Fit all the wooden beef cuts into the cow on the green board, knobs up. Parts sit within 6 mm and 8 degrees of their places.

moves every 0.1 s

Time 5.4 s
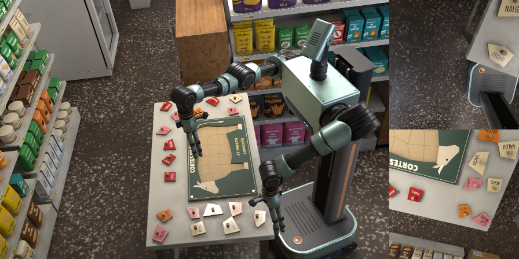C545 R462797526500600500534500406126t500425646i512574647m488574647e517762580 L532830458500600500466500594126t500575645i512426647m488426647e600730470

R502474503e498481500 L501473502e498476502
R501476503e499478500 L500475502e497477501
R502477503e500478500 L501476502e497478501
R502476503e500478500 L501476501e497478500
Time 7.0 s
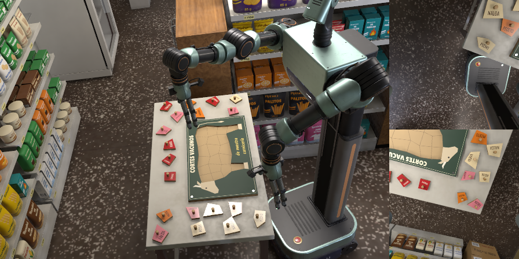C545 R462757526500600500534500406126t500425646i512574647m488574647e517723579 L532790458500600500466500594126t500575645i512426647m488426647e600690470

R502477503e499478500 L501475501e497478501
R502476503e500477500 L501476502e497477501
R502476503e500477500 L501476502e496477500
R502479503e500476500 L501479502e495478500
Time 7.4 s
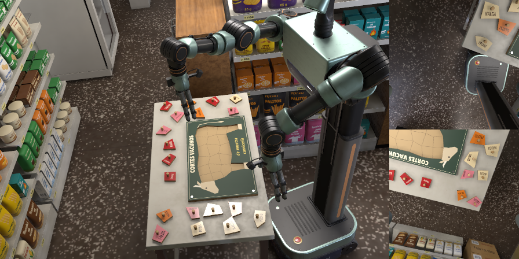C545 R462747526500600500534500406126t500425646i512574647m488574647e517713579 L532780458500600500466500594126t500575645i512426647m488426647e600680470

R502484503e502473501 L501483502e494481499
R502488503e502480501 L501487502e495486499
R502493504e500491500 L501492501e497493500
hold
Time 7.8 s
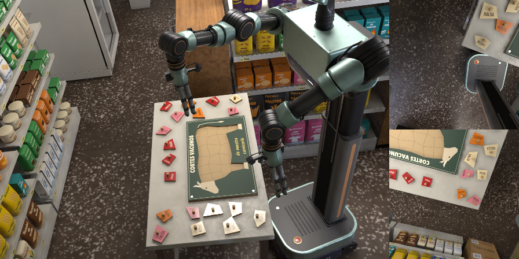C545 R462742526500600500534500406126t500425646i512574647m488574647e518705580 L532775458500600500466500594126t500575645i512426647m488426647e599673469

hold
hold
hold
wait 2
R503499503
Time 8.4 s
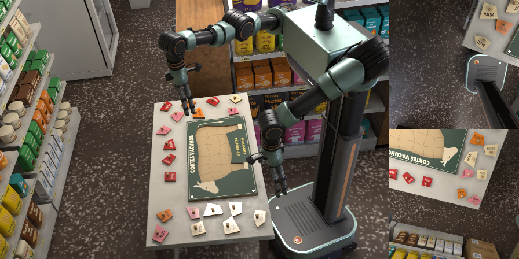C545 R462742526500600500534500406126t500425646i512574647m488574647e518704580 L532774457500600500466500594126t500575645i512426647m488426647e599673469

L500500503501499501500
L499502504502498502500
L498503504503497503500
L497505505504496504500
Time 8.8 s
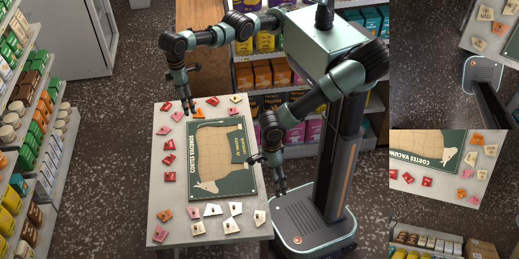C545 R462742526500600500534500406126t500425646i512574647m488574647e517705580 L531776458497600503463496593126t500575645i512426647m488426647e600674468

L496506506505495505500
L495507507507494506500
L494508507508492507500
L493508508508491508500
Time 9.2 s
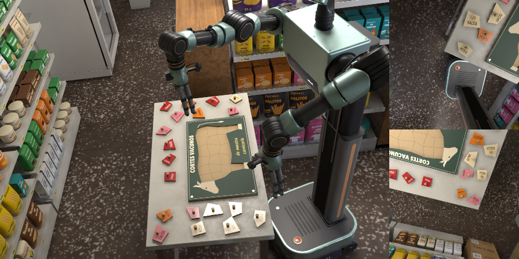C545 R462742526500600500534500406126t500425646i512574647m488574647e517705580 L529779461489599512456484588126t500575645i512426647m488426647e602679463

L492509509509490508500
L491509509510489508500
L490509509512488509500
L489509509513486510500
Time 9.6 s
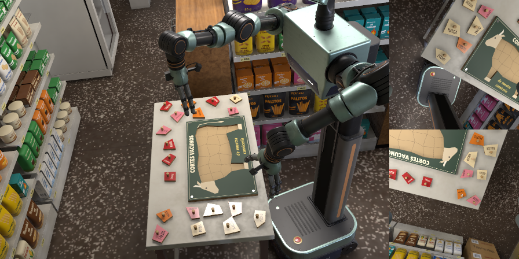C545 R462742526500600500534500406126t500425646i512574647m488574647e517706580 L524783464475594524446466577126t500575645i512426647m488426647e606686457

L489509509514485510500
L489508507514484510500
L489507506515482510500
L489506506516481510500
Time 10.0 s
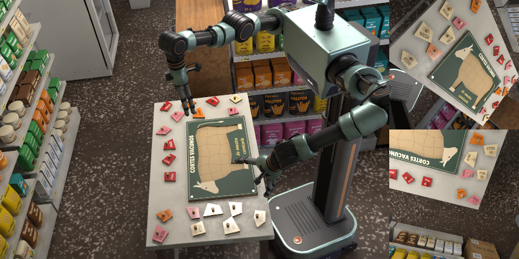C545 R462742526500600500534500406126t500425646i512574647m488574647e517706580 L518787467456583535436444552126t500575645i512426647m488426647e613697450

L489506505517480510500
L489506502519479509500
L490506499520477509500
L492505497520476508500
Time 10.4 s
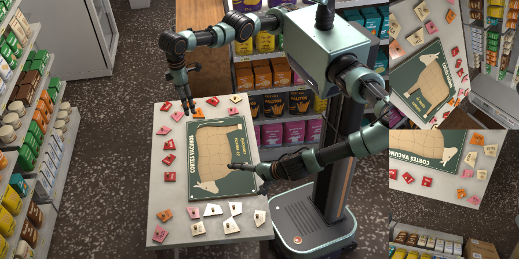C545 R462742526500600500534500406126t500425646i512574647m488574647e517706580 L512790468435565539434426514126t500575645i512426647m488426647e620712444

L494506496521475508500
L496507493522475507500
L498509491523474506500
L501510489523474506500
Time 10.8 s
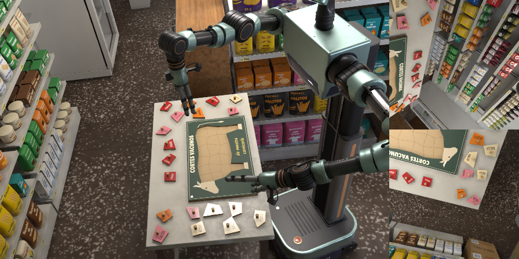C545 R462742526500600500534500406126t500425646i512574647m488574647e517706580 L509793464417547530444424466126t500575645i512426647m488426647e629729443

L503513487524472505500
L506516487525472504500
L510519487527472504500
L513522487528472503500
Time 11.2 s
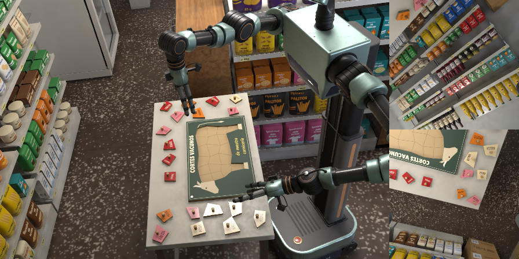C545 R462742526500600500534500406126t500425646i512574647m488574647e517706580 L510800457407535509471444423126t500575645i512426647m488426647e638749447

L516524487530471502500
L518527488533469502500
L520529491537468503500
L522531493539467504500
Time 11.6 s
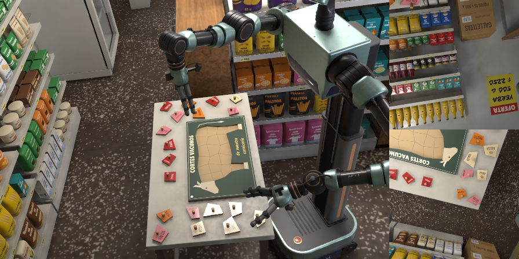C545 R462742526500600500534500406126t500425646i512574647m488574647e517706580 L516812451408535485512487401126t500575645i512426647m488426647e646767456

L525535494541464505500
L527536497542463505500
L528536500541463505500
L527533502537464505500
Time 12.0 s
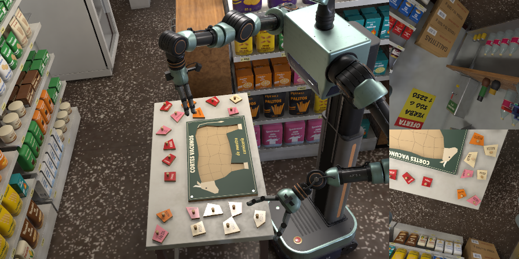C545 R462742526500600500534500406126t500425646i512574647m488574647e517706580 L527828448420548463558543430126t500575645i512426647m488426647e651781470

L528533506536463506500
L528532510534463506500
L528532515532464505500
L528531519531464504500
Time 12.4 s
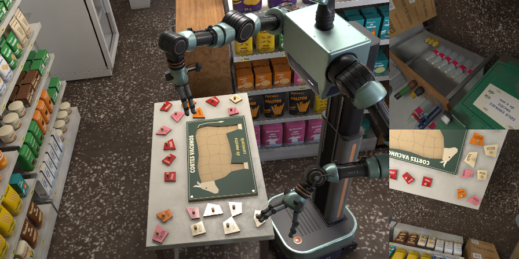C545 R462742526500600500534500406126t500425646i512574647m488574647e517706580 L539843451440565454574567497126t500575645i512426647m488426647e653792484

L527528523529466503500
L525526526526467503500
L524524528524467502500
L523521530523468501500
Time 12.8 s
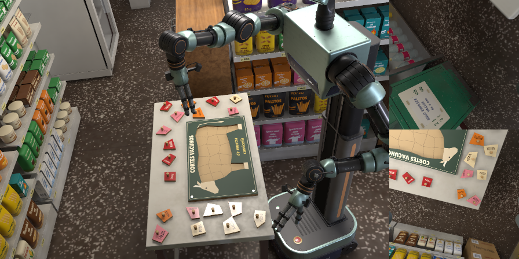C545 R462742526500600500534500406126t500425646i512574647m488574647e517706580 L551855461460581458559558556126t500575645i512426647m488426647e653798496

L521519533522469501500
L519516533519471500500
L518514534518472499500
L516511534517474498500
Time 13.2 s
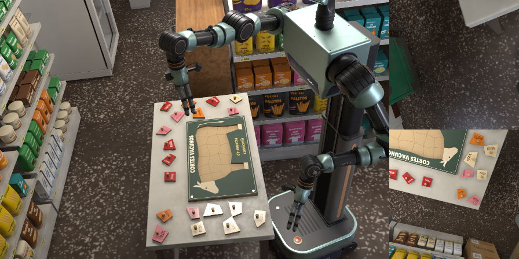C545 R462742526500600500534500406126t500425646i512574647m488574647e517706580 L559862472475591468531539587126t500575645i512426647m488426647e651802507

L514509533516476497500
L512507530514478497500
L511506529512479497500
L510504527510482497500
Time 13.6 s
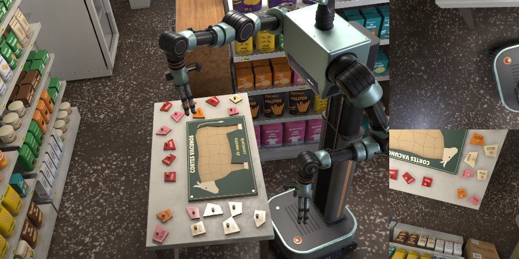C545 R462742526500600500534500406126t500425646i512574647m488574647e517706580 L566867487489598484496516599126t500575645i512426647m488426647e649805516

L509502525509485497500
L507501523509486497500
L506500520508488497500
L505499517506490497500
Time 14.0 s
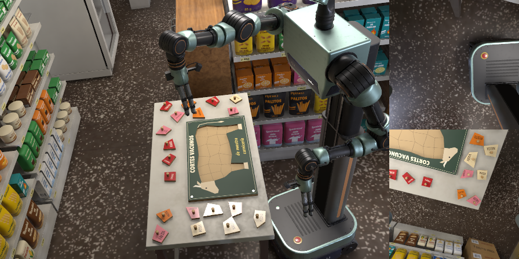C545 R463742526500600500534500406126t500425646i512574647m488574647e517706580 L569868497496600495476504597126t500575645i512426647m488426647e648805521

L504499514505492497500
L503499511503494498500
L502499507502496499500
L502499504
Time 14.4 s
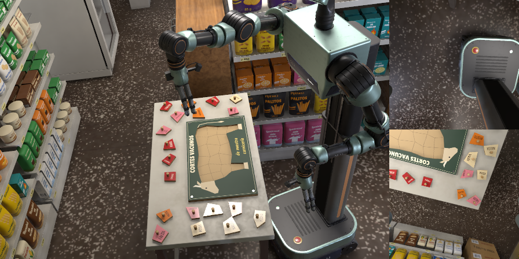C545 R462742526500600500534500406126t500425646i512574647m488574647e517706580 L571867501500600499467500594126t500575645i512426647m488426647e647806525

R502499503 L501499502501499500500
hold
hold
hold
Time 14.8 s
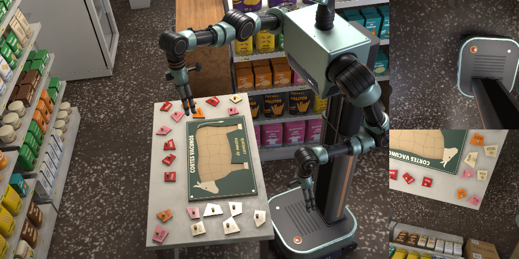C545 R463742526500600500534500406126t500425646i512574647m488574647e517705580 L571867501500600501466499594126t500575645i512426647m488426647e647806524

hold
hold
L501499502
hold
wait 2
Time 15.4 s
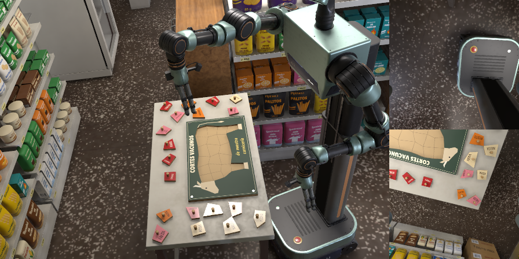C545 R463742526500600500534500406126t500425646i512574647m488574647e518704580 L571867502500600500466500594126t500575645i512426647m488426647e647806525

R500501502t500506500i500494500m500494500e495513498 L501505501t500494500i500506500m500506500
R497504504t500512500i500488500m500488500e491523497 L501511501499500500500t500488500i500512500m500512500
R492511507t500511500i500489500m500489500e488525498 L501513501t500488500i500512500m500512500
R485518511t500510499i500490499m500490499e488524502 L500512501t500490500i500511500m500511500
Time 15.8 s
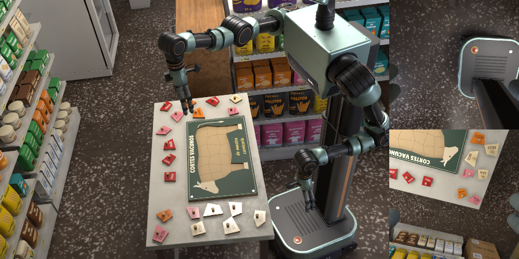C545 R461744527500600500534500406110t500435646i512563647m488563647e515712579 L571871501500600500466500594111t500565646i512437647m488437647e647806526

R479528516t500507500i500489500m500489500 L500507501t500493500i500511500m500511500
R474536520t500506500i500489500m500489500 Lt500495500i500511500m500511500
R473542523t500505500i500488500m500488500 L501500501t500495500i500511500m500511500
R473543526t500506500i500489498m500489498 Lt500494500i500511498m500511498
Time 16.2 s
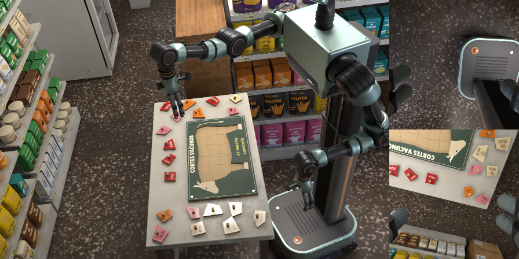C545 R450758534501600500534500406090t500443646i512551647m488551647e509726582 L571873501500600500466500594090t500557646i512449647m488449647e647806526

R476545528t500507499i500489493m500489493 Lt500492500i500511494m500511494
R478543529t500508500i500488488m500488488 Lt500492499i500512488m500512488
R481544531t500509498i500488486m500488486 Lt500491498i500512486m500512486
R484545534t500509495i500489490m500489490 Lt500491495i500511490m500511490
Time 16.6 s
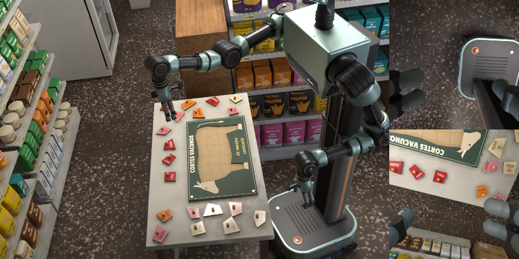C545 R441778546501600500534500406065t500452645i512534636m488534636e504743588 L571873501500600500466500594065t500548645i512465636m488465636e647806526

R488544535t500509491i500489495m500489495 Lt500491492i500511495m500511495
R490544537t500510488i500490498m500490498 Lt500490488i500510498m500510498
R494543538t500512489i500489500m500489500 Lt500489488i500512499m500512499
R498542540t500510493i500495500m500495500 Lt500490492i500506500m500506500
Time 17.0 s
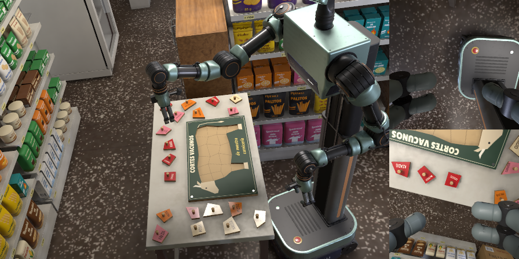C545 R437797562500600500534500406039t500466633i512522631m488522631e505762596 L571873501500600500466500594039t500534633i512478631m488478631e647806526

R502540540t500508496i500495500m500495500 Lt500493496i500505500m500505500
R505539541t500506499 Lt500494499
R508539544t500505500 Lt500495500
R510538544t500507500 Lt500492500
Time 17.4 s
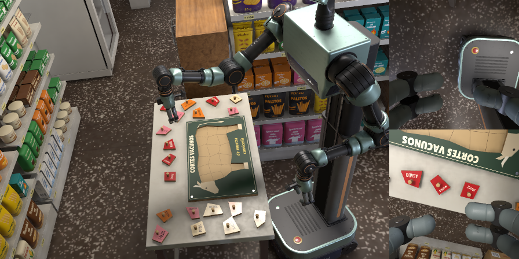C545 R439814579500600500534500406026t500475630i512518631m488518631e509779607 L571873501500600500466500594026t500526629i512482631m488482631e647806526

R513536543
R516535545t500505500 Lt500495500
R518533545t500501499i500498499m500498499 Lt500500499i500502499m500502499
R520532544t500503498i500496498m500496498 Lt500497498i500504498m500504498
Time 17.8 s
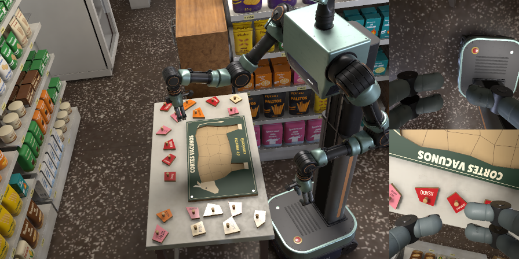C545 R445829597500600500534500406020t500480629i512517630m488517630e518793621 L571873502500600500466500594020t500520629i512483631m488483631e647806526

R522531545t500501500i500499500m500499500 Lt500499500i500501500m500501500
R523529545t500504499i500498499m500498499 Lt500497499i500502499m500502499
R525529545t500500501i500502501m500502501 Lt500499501i500498501m500498501
R527528545t500500501 Lt500500501
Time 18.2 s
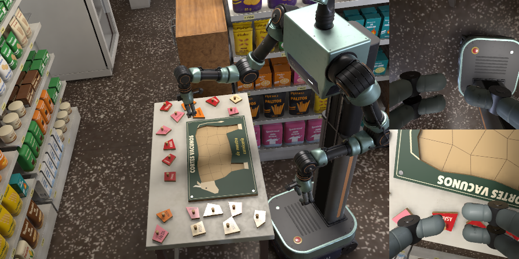C545 R455842616500600500534500406015t500483629i512515630m488515630e529803639 L571873502500600500466500594016t500518628i512485630m488485630e647806526

R527526544
R529525545
R530524545
R530523544
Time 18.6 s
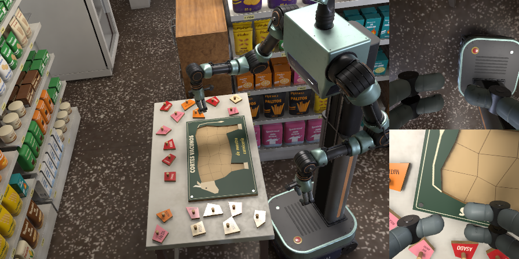C545 R468853634500600500534500406017t500482630i512517630m488517630e542804660 L571873502500600500466500594018t500518629i512483631m488483631e647806526

R531523544
R531522544
R532521544
R532521543
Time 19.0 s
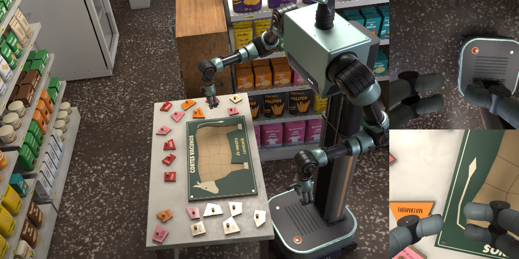C545 R481863652500600500534500406018t500482630i512517630m488517630e554796681 L571873502500600500466500594018t500518629i512483631m488483631e646806526

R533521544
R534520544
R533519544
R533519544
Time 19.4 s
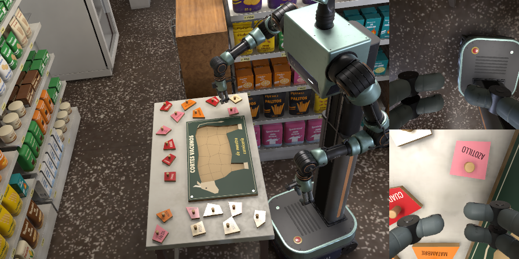C545 R496872670500600500534500406018t500482630i512517630m488517630e562781698 L571873502500600500466500594018t500518629i512483631m488483631e646806526

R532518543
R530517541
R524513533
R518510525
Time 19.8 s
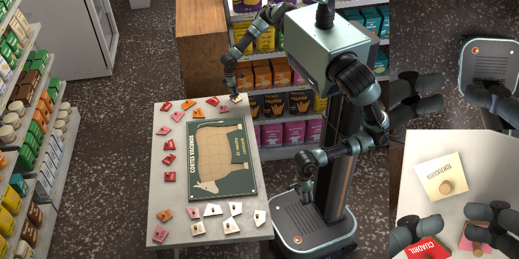C545 R508879686500600500534500406018t500482630i512517630m488517630e565769705 L571873502500600499466500594018t500518629i512483631m488483631e646806526

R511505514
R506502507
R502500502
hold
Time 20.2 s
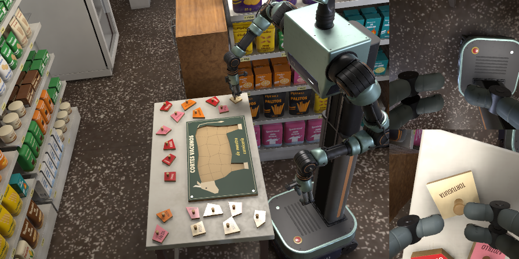C545 R511881690500600500534500406018t500482630i512517630m488517630e566767706 L571873502500600499466500594018t500518629i512483631m488483631e646806526

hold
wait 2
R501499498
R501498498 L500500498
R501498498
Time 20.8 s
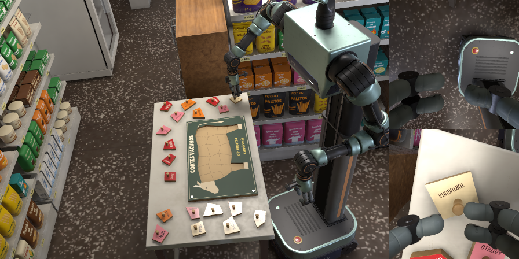C545 R511881690500600500534500406018t500482630i512517630m488517630e566767706 L571873502500600499466500594018t500518629i512483631m488483631e646806526

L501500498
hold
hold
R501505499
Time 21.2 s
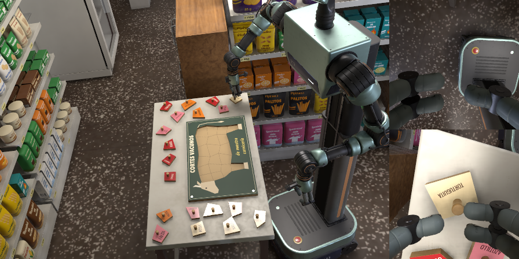C545 R511881690500600500534500406018t500482630i512517630m488517630e566766706 L571873501500600500466500594018t500518629i512483631m488483631e646806525

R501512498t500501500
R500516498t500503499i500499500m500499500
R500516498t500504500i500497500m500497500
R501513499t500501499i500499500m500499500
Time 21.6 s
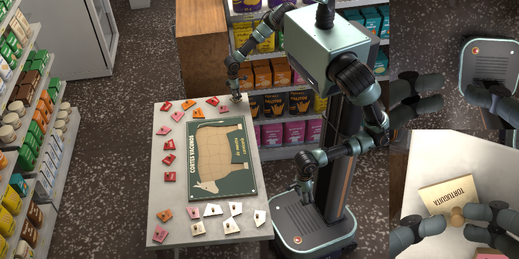C545 R511888689500600500534500406013t500485629i512515630m488515630e569776702 L571873501500600499466500594018t500518629i512483631m488483631e647806525

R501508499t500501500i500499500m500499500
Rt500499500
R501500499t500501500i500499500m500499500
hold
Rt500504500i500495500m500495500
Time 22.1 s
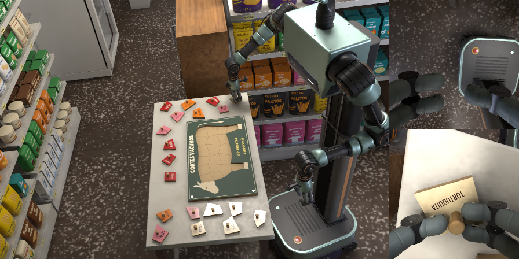C545 R512889689500600500534500406012t500485629i512514630m488514630e570779700 L571873501500600499466500594018t500518629i512483631m488483631e647806525

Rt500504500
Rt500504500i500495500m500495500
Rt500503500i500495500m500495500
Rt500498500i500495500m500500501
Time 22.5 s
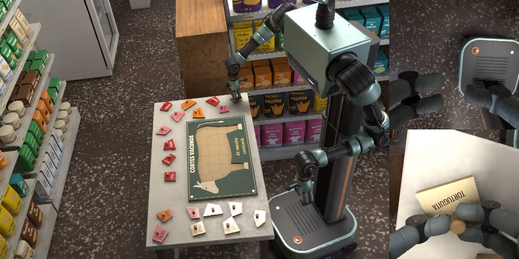C545 R512889689500600500534500406003t500489629i512509631m488510631e570779700 L571873501500600499466500594018t500518629i512483631m488483631e646806525

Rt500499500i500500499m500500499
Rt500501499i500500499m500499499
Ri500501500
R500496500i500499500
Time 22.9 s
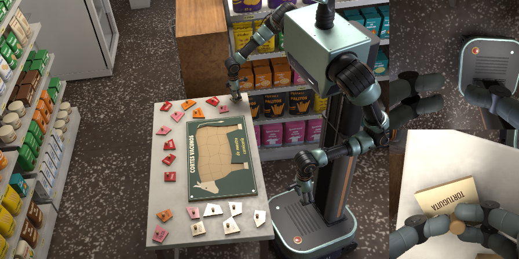C545 R512889689500600500534500406003t500488629i512509630m488510630e570778700 L571873501500600499466500594018t500518629i512483631m488483631e646806525

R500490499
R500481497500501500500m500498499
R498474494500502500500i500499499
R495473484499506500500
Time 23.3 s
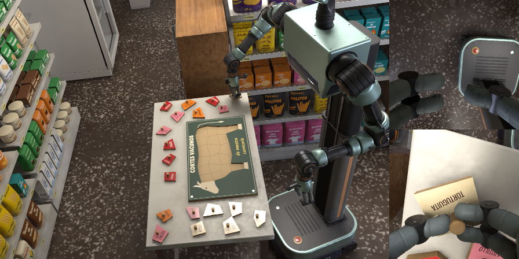C545 R511881688500600500532500405003t500489629i512508630m488509630e567771704 L571873501500600499466500594018t500518629i512483631m488483631e646806525

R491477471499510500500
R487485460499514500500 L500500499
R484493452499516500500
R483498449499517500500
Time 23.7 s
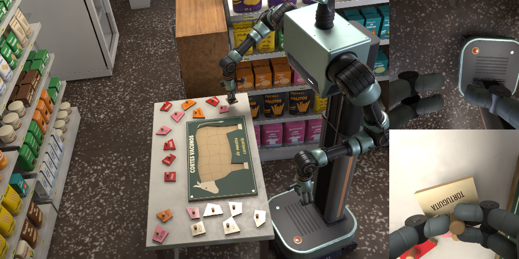C545 R504876671500600498512498401003t500489629i512508630m488509630e566775702 L571873501500600499466500594018t500518629i512483631m488483631e646806525

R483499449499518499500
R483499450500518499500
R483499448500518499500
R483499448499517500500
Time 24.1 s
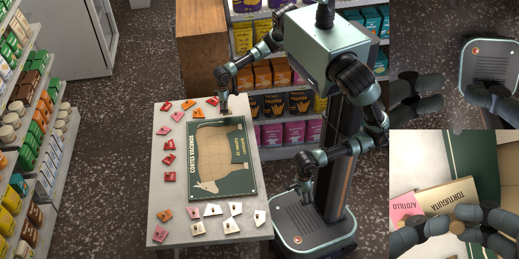C545 R496876650501600498486498401003t500489629i512508630m488509630e567796684 L571873501500600499466500594018t500518629i512483631m488483631e646806525

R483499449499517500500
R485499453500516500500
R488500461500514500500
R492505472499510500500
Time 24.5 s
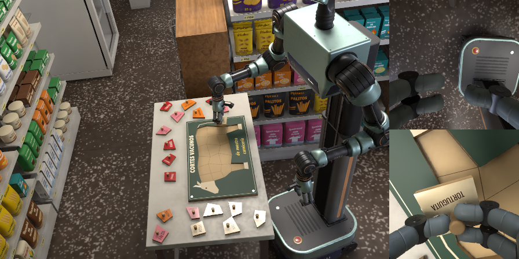C545 R489877632500600497465497406003t500489629i512508630m488509630e563808663 L571874501500600500466500594018t500518629i512483631m488483631e646806525

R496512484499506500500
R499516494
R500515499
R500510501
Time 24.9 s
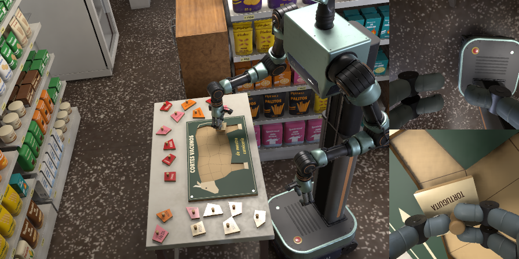C545 R488883630501600496462497408003t500489629i512508630m488509630e562810657 L571873501500600500466500594018t500518629i512483631m488483631e646806525

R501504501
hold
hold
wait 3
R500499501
